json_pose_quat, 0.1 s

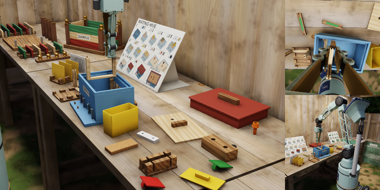R 497 -343 236, 0 0 -100, -67 -74 0, 17. Base. Camera -807 -1092 634, 84 39 -37, 42 -91 0
{"arm": {"position": [0.497, -0.343, 0.236], "rotation": [0.000, -0.933, 0.361, 0.002], "gripper": 0.017}, "base": [0.000, 0.000, 0.000]}

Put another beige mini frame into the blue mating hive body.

{"arm": {"position": [0.497, -0.343, 0.231], "rotation": [0.003, -0.934, 0.356, -0.001], "gripper": 0.011}}
